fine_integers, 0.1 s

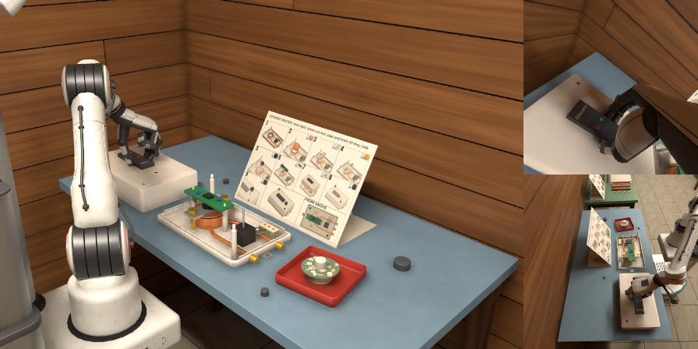R 496 539 98, 0 0 -100, 100 -2 0, 46, tips 22 34 176, 34 101 178, 9 101 177, -14 59 80, -31 59 73. Base. Camera -384 -929 787, 64 65 -41, 72 -70 2
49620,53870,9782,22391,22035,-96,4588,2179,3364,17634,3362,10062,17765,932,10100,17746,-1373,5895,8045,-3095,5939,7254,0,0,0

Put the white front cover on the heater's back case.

49580,53798,10454,22384,22041,-120,3096,2377,6360,16748,3171,8438,17367,877,8664,17263,-1471,6077,7920,-3056,5943,7204,-1,-4,1
